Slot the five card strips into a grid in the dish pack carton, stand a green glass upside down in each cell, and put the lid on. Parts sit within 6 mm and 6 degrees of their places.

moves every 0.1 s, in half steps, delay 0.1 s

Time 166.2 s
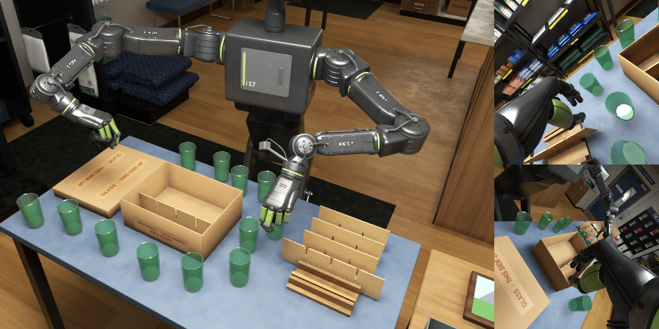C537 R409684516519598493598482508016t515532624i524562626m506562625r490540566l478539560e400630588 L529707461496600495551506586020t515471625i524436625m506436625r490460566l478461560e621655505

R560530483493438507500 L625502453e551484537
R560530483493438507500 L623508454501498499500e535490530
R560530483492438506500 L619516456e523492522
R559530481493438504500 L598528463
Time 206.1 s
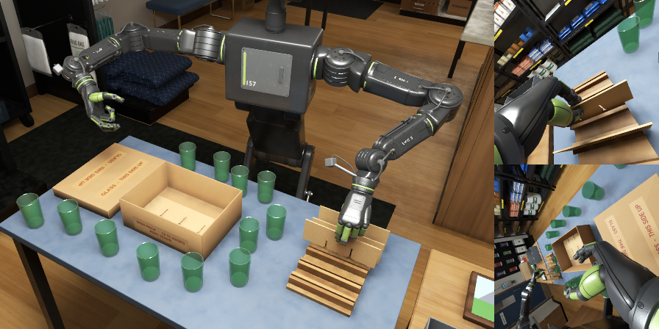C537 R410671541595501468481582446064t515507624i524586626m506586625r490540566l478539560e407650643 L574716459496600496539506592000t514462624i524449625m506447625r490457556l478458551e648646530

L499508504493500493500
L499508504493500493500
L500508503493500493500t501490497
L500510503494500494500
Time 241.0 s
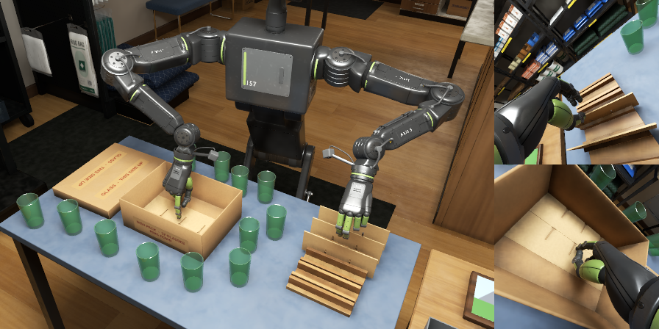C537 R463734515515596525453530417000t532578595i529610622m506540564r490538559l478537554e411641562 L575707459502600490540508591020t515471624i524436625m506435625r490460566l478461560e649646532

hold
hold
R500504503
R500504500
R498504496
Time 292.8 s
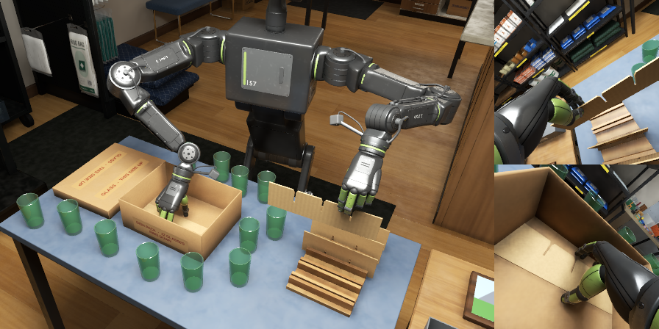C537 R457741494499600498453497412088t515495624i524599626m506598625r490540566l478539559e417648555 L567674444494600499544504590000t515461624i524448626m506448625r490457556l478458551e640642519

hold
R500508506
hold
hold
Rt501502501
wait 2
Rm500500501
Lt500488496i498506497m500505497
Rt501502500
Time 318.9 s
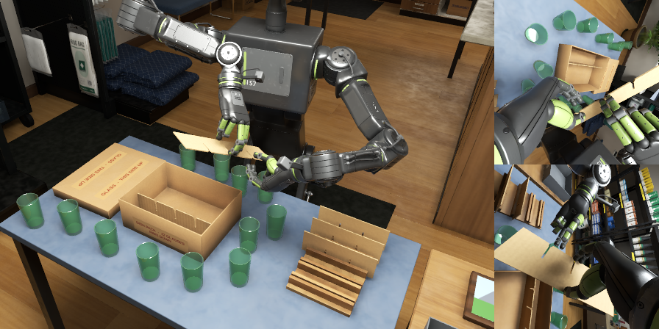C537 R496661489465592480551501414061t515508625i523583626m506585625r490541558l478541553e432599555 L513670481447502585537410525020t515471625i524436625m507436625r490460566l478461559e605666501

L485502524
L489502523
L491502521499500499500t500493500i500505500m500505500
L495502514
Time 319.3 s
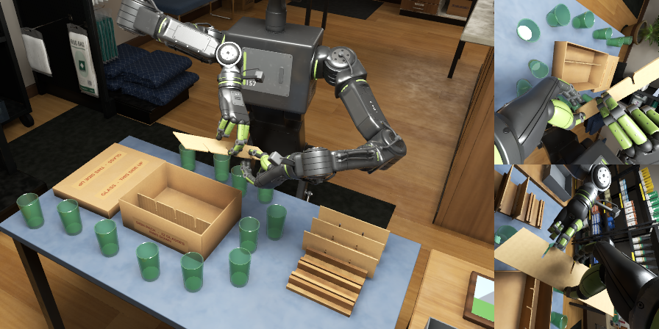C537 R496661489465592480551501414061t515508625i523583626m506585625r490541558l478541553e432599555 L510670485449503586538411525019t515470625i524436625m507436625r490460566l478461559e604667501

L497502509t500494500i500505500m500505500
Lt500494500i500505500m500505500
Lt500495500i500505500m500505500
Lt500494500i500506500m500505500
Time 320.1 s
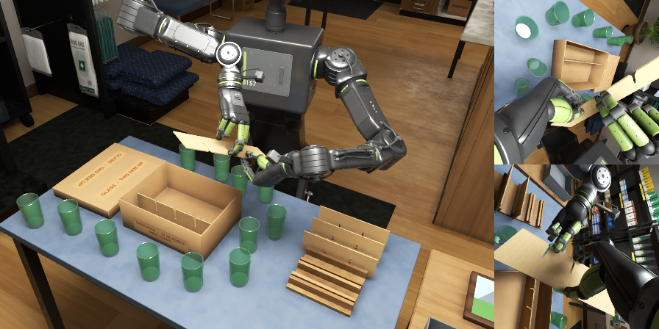C537 R496661489465592480551501414062t514508625i523583626m506585625r490541558l478541553e432599555 L509671486449503586538411526000t515461625i524446626m507446626r490460566l478461559e604667501

Rt500504500i500498500m500497500 Lt502485494i498506497m499506497l501499497
Rt500504499i500497500m500497500r500501500 Lt502486495i498507497r500500497
Rt500500499i500496500m500496500r500499508l501498507 Lr500500497l501500498
Rt500503499i500495499m500495500 Lr500500497l500500498
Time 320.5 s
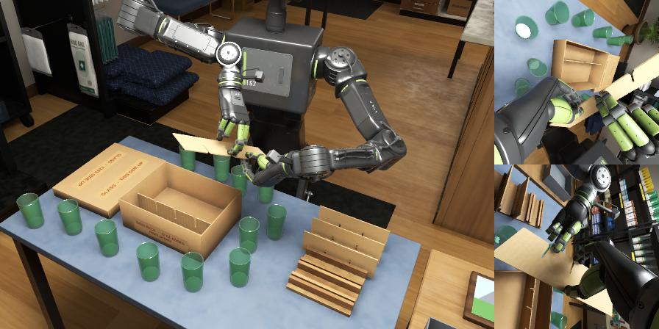C537 R496661489465592480551501414055t515512625i523582626m506582625r490542558l478541553e432599555 L509671486449503586538411526000t515459624i523445625m506445625r490460563l479460557e604667501

Rt500500499i500500499m500500501 Lt501487495r500500497l500500498
R499502504t500506500i500498500m500499500r500500501l500500501 L500500506
Rt500501500i500500501 Lr500499497l500499498
Rt500505500i500497500m500497499r500500499l500500499 L499498504497504497500
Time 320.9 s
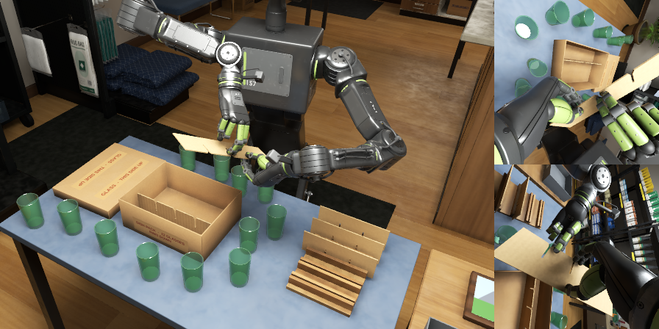C537 R496661489465592480551501414051t515514624i523579625m506580626r490540566l479539560e432599555 L509671486449503586538411526000t515459624i523445625m506445625r491460559l479460554e604667501

Rt500501500i500499500m500499500r500500501l500500501 L499498501494506497500
Rt500505500i500498500m500497500r500500499l500500499 L499498501r499499499l500499498
Rt500500501i501500500m500499500r500500501l500500501 L499500504500502500500
Rt500499500
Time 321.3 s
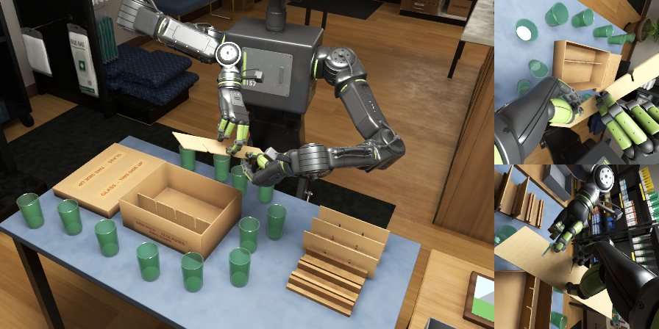C537 R496661489465592480551501414043t515518624i523576625m506577625r490540565l479539559e432599555 L509670486452506587537411527000t515459624i523445625m506445625r490459557l478459552e603666500

Lr500499499
hold
Ri499500500
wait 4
L499500504
L497500506
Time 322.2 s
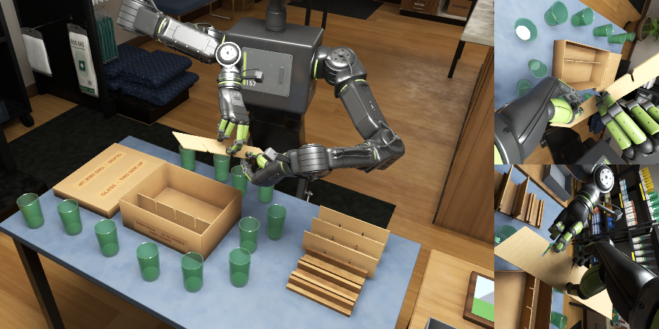C537 R496661489465592480551501414045t515517624i523577625m506576625r490540566l478539560e432599555 L509670486452506588537411526000t515459624i523445625m506445625r490458556l478459551e602666500

hold
hold
Rt500497500i500503500m500503500
Rt500485500i500515500m500515500
Rt500477500i500520500m500523500
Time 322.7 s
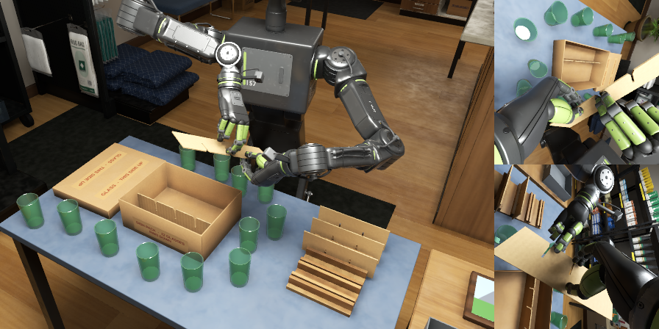C537 R496661489465592480551501414048t515515624i523578625m506578625r490540566l478539560e432599555 L509670486452506588537411526000t515459624i523445625m506445625r490458556l478459551e602666500

Ri500516500
Ri500510500
Ri500505500m500503500
hold
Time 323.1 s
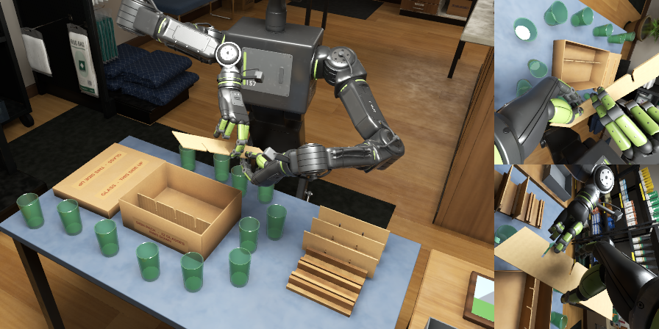C537 R496661489465592480551501414092t515493624i524600625m506600625r490540566l478539560e432599555 L509670486452506588537411526000t515459624i523445625m506445625r490458556l478459551e602666500

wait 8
R503494506
R506484508
R512470511
R517458514 Lt500488496i499508497r500499500
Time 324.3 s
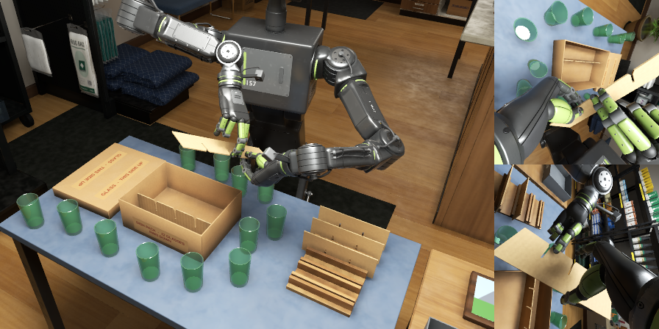C537 R496658489465592480551501414092t515493624i523600625m506600625r490540566l478539560e433597555 L509670486452506588537411526000t515459624i523445625m506445625r490458556l478459551e602666500

R520454516
R522452515
R517458514
R512470511
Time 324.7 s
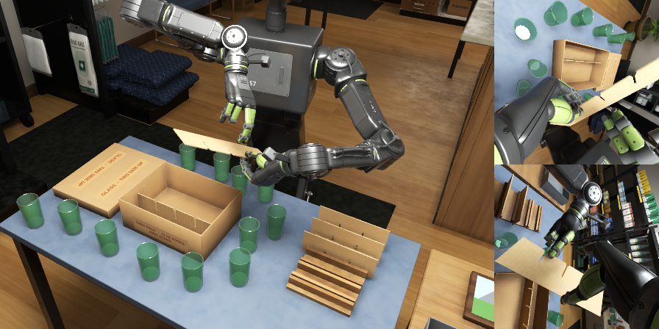C537 R501648492465592480551501414092t515493624i523600625m506600625r490540566l478539560e436592557 L509670487452506588538411526000t514459624i524446625m506445625r490457556l478459551e602666500

R507484507
hold
R500500506
hold
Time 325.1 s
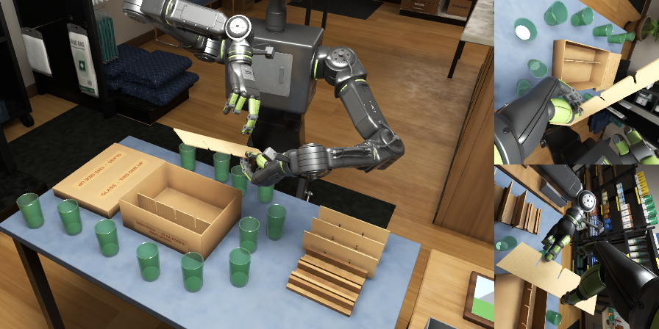C537 R502645492465592481551501414092t515493624i523600625m506600625r490540566l478539560e437592558 L509670486452506588537411526000t514459624i524446625m506445625r490457556l478459551e602666500

hold
hold
Lt501487495
R503500503
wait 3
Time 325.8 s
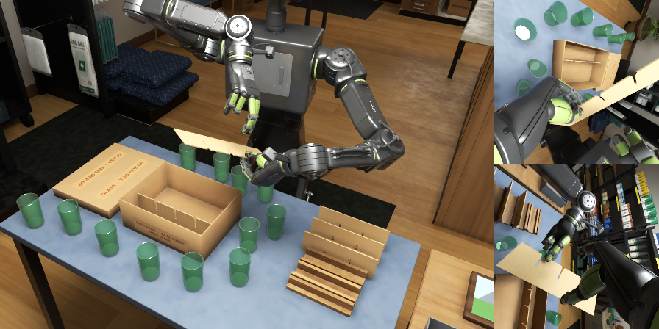C537 R502645492465592481551501414092t515493624i523600625m506600625r490540566l478539560e437591557 L509670486452506588537411526000t514459624i524446625m506445625r490457556l478459551e602666500

R489500509497514494500t500510500i500492500m500491500
R476500513495532487500t500513500i500488500m500488500
R464500518497550480500t500512500i500489500m500488500 L499500504
R454500520495564476500t500512500i500489500m500488500e492502506 L499500504497500500500
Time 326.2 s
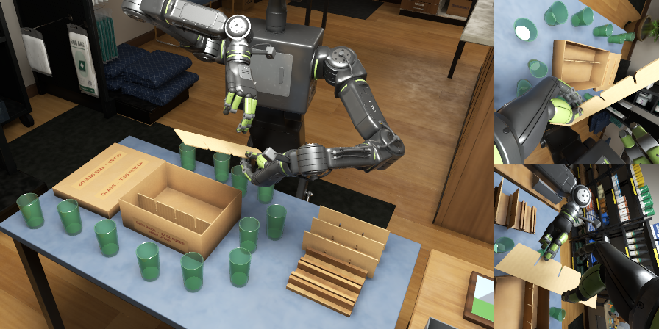C537 R499645493468593484536496407072t515503624i523591626m506591625r490540566l478539560e435591560 L509670486452506588538411526000t514459624i524446625m506445625r490457556l478459551e602666500

R450500521494572475500t500513500i500489500m500488500e490500507 L497502503490504499500
R451502523494572472500t500512500i500489500m500488500e490504505 L499504501482508499500
R450500521494572472500t500510500i500489500m500488500 L497508500472512498500
R448500523495572473500t500509500i500488500m500488500 L496510499462514497500
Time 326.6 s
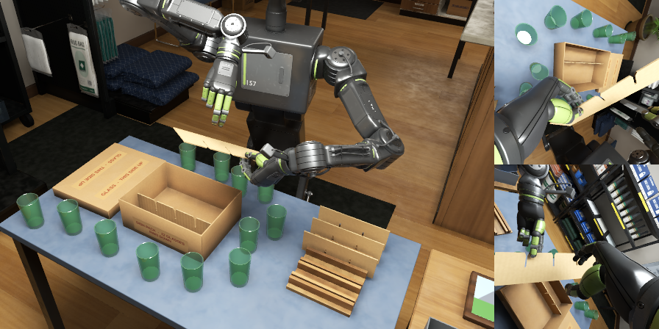C537 R488645498482598493482490402045t515517624i523578626m506576625r490540566l478539560e433588565 L509671486456515589538414533000t514459624i524446625m506445625r490457556l478459551e601664499

R450500524495572473500t500509500i500487500m500488500 L494508500459516497500
R450502524495570473500t500510500i500494500m500495500 L494508500459516497500
R450502524494570475500t500503500i500494500m500496500 L496510502457516495500
R450502524492572473500t500504500m500498500e487512502 L496510502457516495500
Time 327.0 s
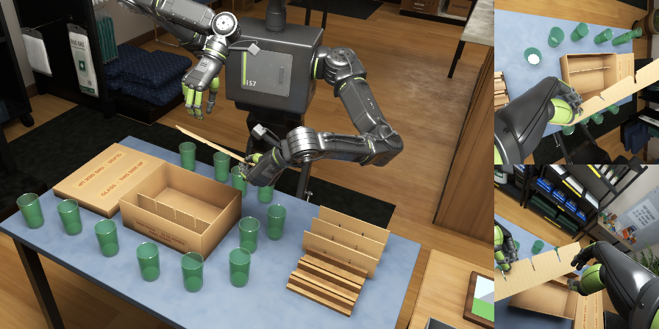C537 R477645502499600494432495427022t515528625i523565626m506565625r490540566l478539560e429588568 L508674485467543584542426553000t514459624i524446625m506445625r490457556l478459551e599660497

R453502524494572472500t500502499i500497499r500500499l500500499e486512503 L496510502459516497500t502487495m500506497
R451502525495572473500t501506499i500496499m500496499r500500497l501500497e483516500 L496510502459516497500
R451502525495570473500t500501500i500499500m500499500r500500499l501500500e479520499 L496510502459516497500
R451504523494570475500t500504499i500498499m500498499r500500499l500500499e479520499 L496512502459516497500
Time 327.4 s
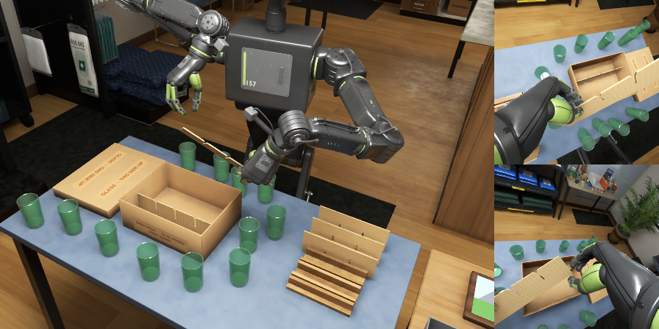C537 R466645506514598484404509473014t515532624i523561625m506561625r490540565l479539558e425589574 L507678484479568570548445569000t515459624i524446625m506445625r490457556l478459551e599657496

R454512520497572477500t500499500i500502500m500502500r500500502l500500501e486522492 L497512503459516497500
R459526517502572480500l500500501e492524479 L497512503459516497500
R465546508509572484500t500498501e503528459 L497512503459516497500
R469562501517574488500e511532439 L499512504459516497500
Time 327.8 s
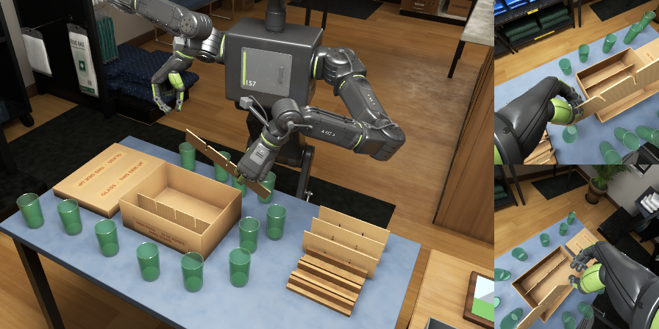C537 R457648509519595475405524519015t515532624i523562625m506562625r490540566l479539559e422592575 L507681483487586550555464576000t515459624i524446625m506445625r490457556l478459551e600656496

R472572495520574491500e514540430 L499514504459516497500
R472572495520572491500e512546432 L497514503459516497500
R470572497520572491500e510552437 L497514506459516497500
R469572498520572491500e510556440 L499514507460516495500
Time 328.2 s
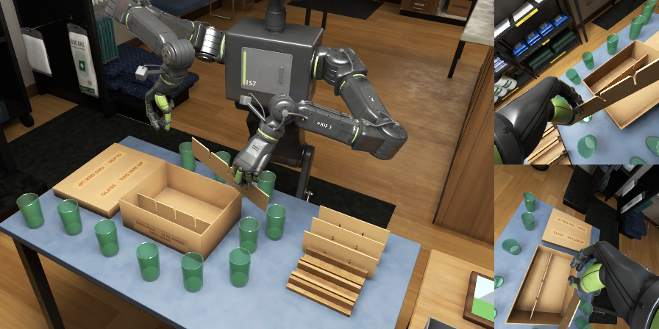C537 R449664508512597480438524575016t515531624i523562625m506563625r490540566l479539560e422600565 L506684481494598518565490576000t515459624i524446625m506445625r490457556l478459551e601655497

R469574498520572491500 L499512507469514498500
R467572497518572490500 L499508504479508499500
R467572497518572490500 L500506503490504499500
R466572498520572491500
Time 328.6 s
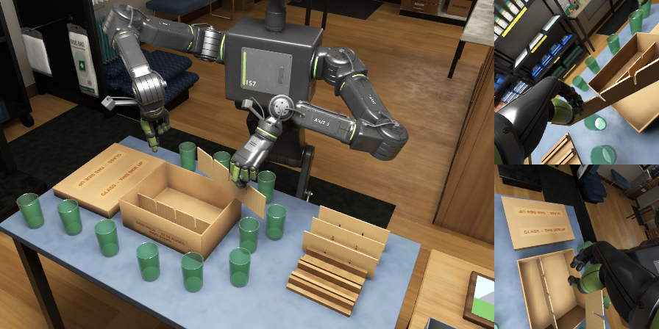C537 R443678507511599487482514597016t515531624i523562625m506563625r490540566l479539560e420608560 L506686481496600498571504571000t515459624i524446625m506445625r490457556l478459551e602656497

R467574499520572491500
R470572499517568491500 L502500504
R477570503513550495500
R486568506507530498500
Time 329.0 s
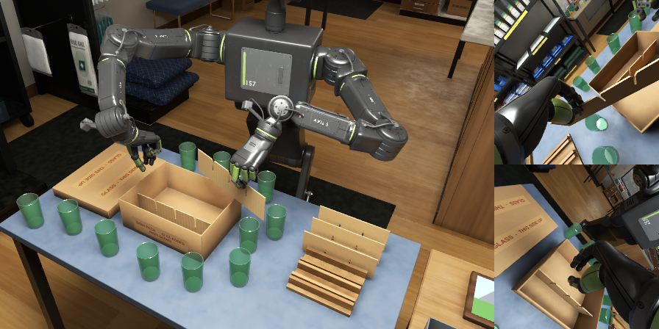C537 R435696505514599497541497591016t515531624i523562625m506563625r490540566l479539560e417625557 L506687481497600497571504570000t515459624i524446625m506445625r490457556l478459551e602656497

R494566506501514499500e527560457
R500564506500504500500
R504550504
R503536506
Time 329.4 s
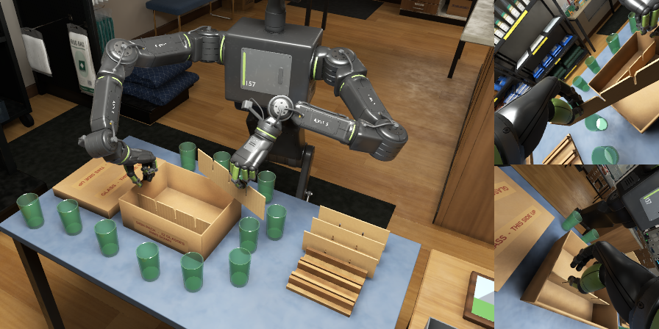C537 R434709505515599498550495587016t515531624i523562625m506563625r490540566l479539560e417631555 L506687481497600497571504570000t515459624i524446625m506445625r490457556l478459551e602656497

R503518506
R502506507
hold
hold
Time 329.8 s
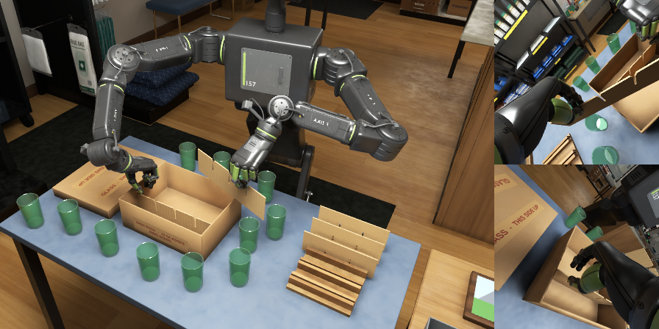C537 R434714505515599498549495587016t515531624i523562625m506563625r490540566l479539560e418634554 L506687481497600497571504570000t515459624i524446625m506445625r490457556l478459551e602656497

hold
hold
R502498504
R503498503 L503502503t503487496i498508497
hold
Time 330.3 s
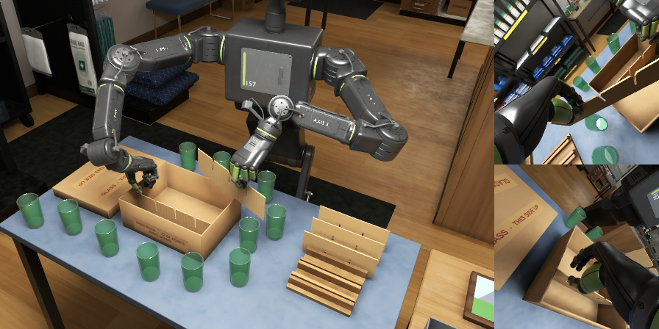C537 R434714505515599497549495587016t515531624i523562625m506563625r490540566l479539560e418634554 L506687481497600497571504570000t515459624i524446625m506445625r490457556l478459551e602656497

hold
L502500504
hold
R502502507 L495502509
R504506507500498500500 L479506516
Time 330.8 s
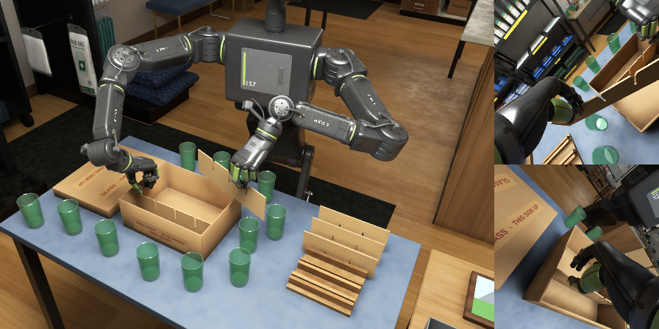C537 R434714505515599498549495587016t515531624i523562625m506563625r490540566l479539560e418634553 L506687481497600497571504570000t515459625i524446625m506445625r490457556l478459551e601657497

R504510507500496500500 L462510525500498500500
R506514506500496500500 L447514535501498499500e430506489
R506516506500496500500 L436516541500498497500
R506518506 L435516543500498497500
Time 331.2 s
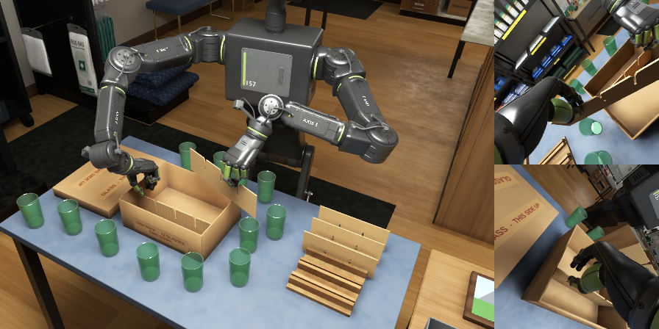C537 R435716505515599498547494588016t515531624i523562625m506563625r490540566l479539560e419636552 L497689486497600498570503571000t515459625i524446625m506445625r490457556l478459551e589658495

R506522508e529546472 L436518544501496499500
R503520508e526550475 L437516543
R503520508e529552470 L440516540500498500500
R502522507 L443514537501498499500
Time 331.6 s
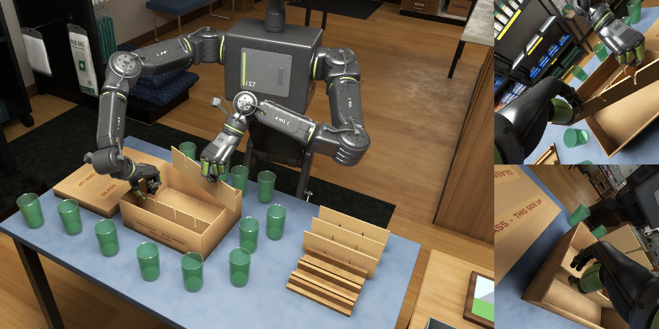C537 R435721505516599498546494588016t515531624i523562625m506563625r490540566l479539560e419639552 L484692494499600498569502572000t515459625i524446625m506445625r490457556l478459551e576660495

R503522506 L457512528
R503514506500498503500 L481508517
R504508507 L495502509
hold
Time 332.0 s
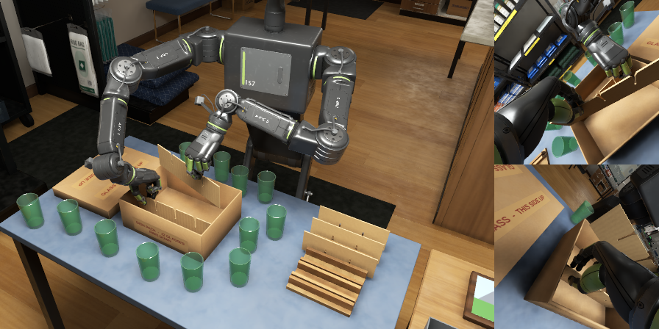C537 R435725505515599498546494589016t515531624i523562625m506563625r490540566l479539560e420642551 L474695500500600499568501573000t515459625i524446625m506445625r490457556l478459551e564661497

hold
R503498508500500500500
hold
L504504504
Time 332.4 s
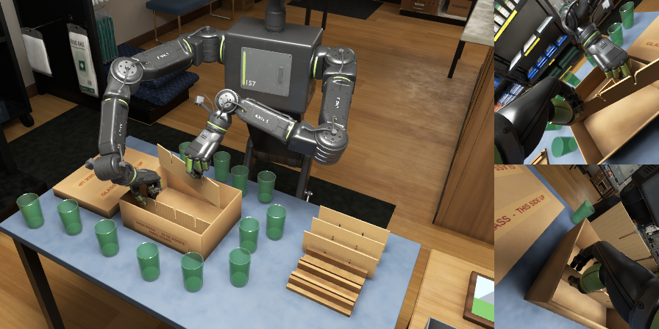C537 R435725505515599498546494589016t515531624i523562625m506563625r490540566l479539560e420642551 L474694500499600499568501573000t515459625i524446625m506445625r490457556l478459551e564661497

L504508504499500499500
L504516504
L503526506
L503536506
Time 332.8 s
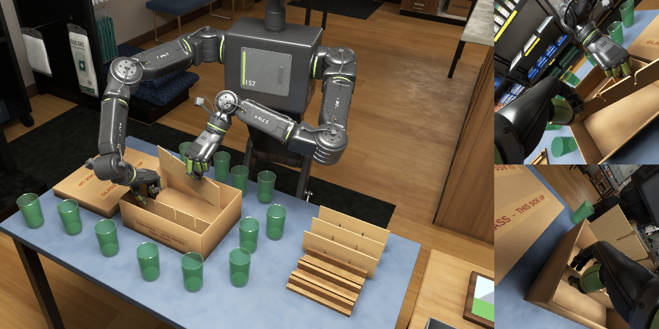C537 R435725505515599498546494589016t515531624i523562625m506563625r490540566l479539560e420642551 L474697500500600498568502573000t515459625i524446625m506445625r490457556l478459551e565663497

L503546503
L503554503t501487495e509522505
L504562504
L503564503
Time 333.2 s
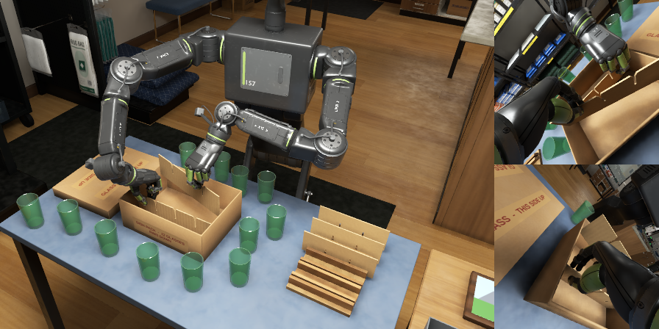C537 R435725505515599498546494589016t515531624i523562625m506563625r490540566l479539560e420642551 L474706500500600498568501573000t515459625i524446625m506445625r490457556l478459551e566666498

L503564503
L503556503
L504542504
L504526504
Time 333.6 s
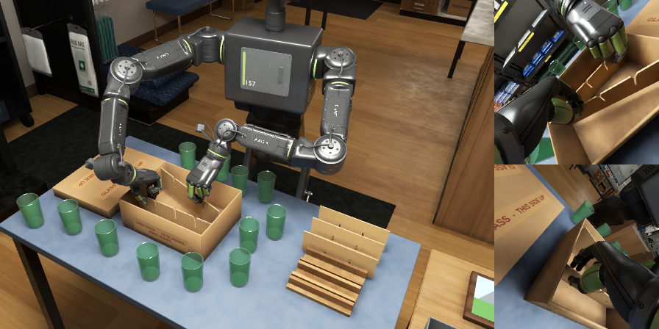C537 R435725505515599498546494589016t515531624i523562625m506563625r490540566l479539560e420642551 L474719500500600498568501573000t515459624i524446625m506445625r490457556l478459551e567673501

L503510503
hold
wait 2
R503500506
hold
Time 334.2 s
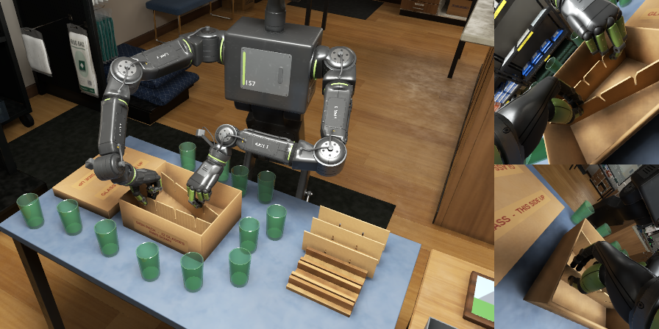C537 R435725505515599498546494589016t515531624i523562625m506563625r490540566l479539560e420643551 L474722500500600498568502573000t515459624i524446625m506445625r490457556l478459551e568675502

hold
L504500504
hold
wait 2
L503502506500492500500
